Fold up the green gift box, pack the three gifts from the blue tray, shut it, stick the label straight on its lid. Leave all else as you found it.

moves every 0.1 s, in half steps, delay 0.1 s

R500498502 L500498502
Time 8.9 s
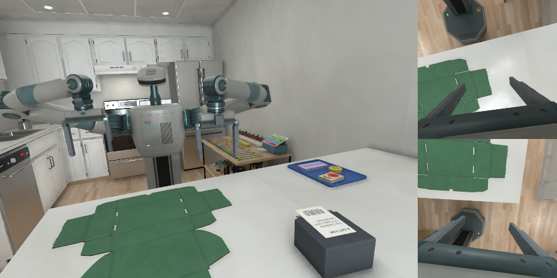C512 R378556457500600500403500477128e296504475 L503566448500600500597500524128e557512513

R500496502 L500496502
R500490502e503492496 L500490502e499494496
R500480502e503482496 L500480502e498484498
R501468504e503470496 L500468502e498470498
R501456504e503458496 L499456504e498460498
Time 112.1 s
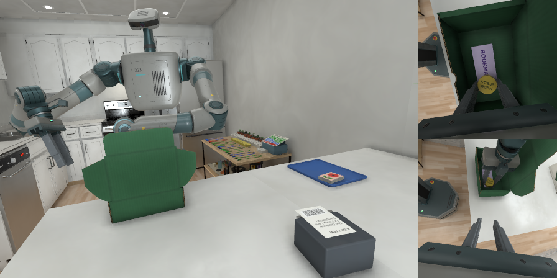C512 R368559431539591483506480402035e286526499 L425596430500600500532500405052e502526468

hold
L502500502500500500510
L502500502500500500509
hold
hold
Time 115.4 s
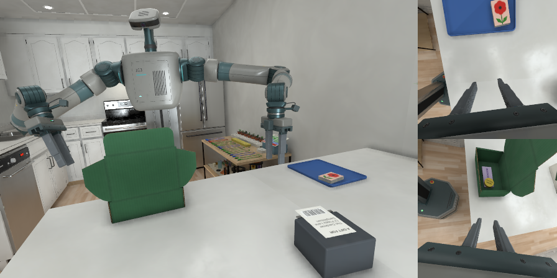C512 R369559431539591483506480402035e286526499 L564575457499600501539501408061e586490535

L697508514498494498500
L697510514
L697510514500494498500
L697508514e491512468
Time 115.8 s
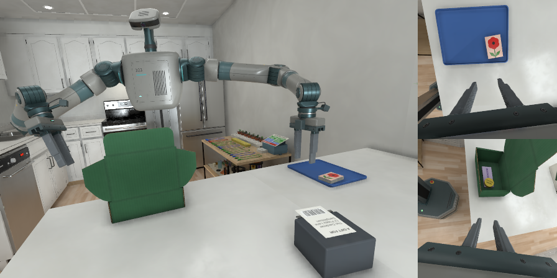C512 R369559431539591483506480402035e286526499 L594577458499600500542501409061e588488540

L665506513500496498500
L606504510
L552500506
hold
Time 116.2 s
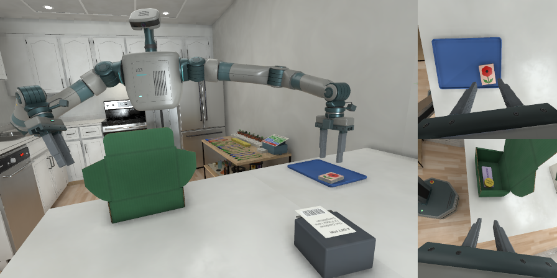C512 R369559430538591484506480402035e286526499 L618578459498600500544501410061e586490536

hold
hold
hold
L498534500500500498508
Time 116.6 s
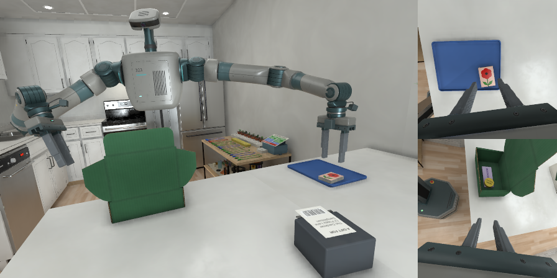C512 R369559431538591483506480402035e286526499 L619578459499600500544500410061e586490535

L498570500
L496594502
L496596502
L496584502
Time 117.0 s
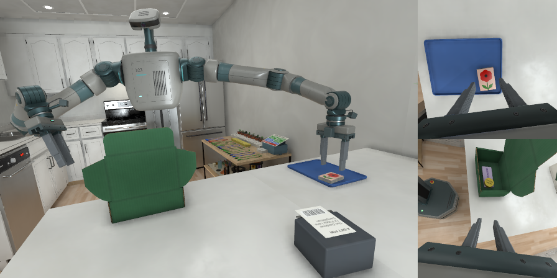C512 R369559431538591484506480402035e286526499 L619588459500600500544501410069e585493533

L498566502
L498542502
hold
hold
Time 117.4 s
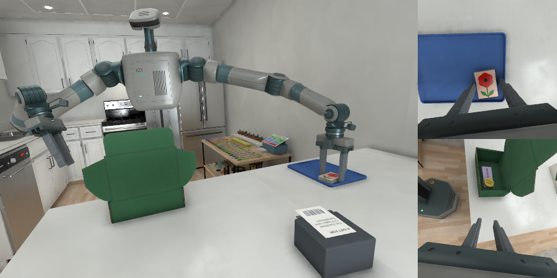C512 R369559431538591484506480402035e286526499 L619599459500600500544501410069e583499530

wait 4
L496496502
hold
hold
hold
L496496502500500500460
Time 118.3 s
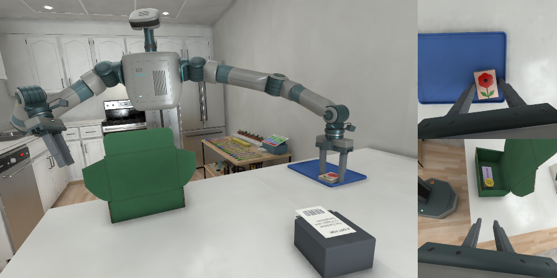C512 R369559431538591484506480402035e286526499 L619599459500600500544500410069e583500530

L496496502500500500460
L498496502498500500460
L498496502498500500490
L498496502500500500490
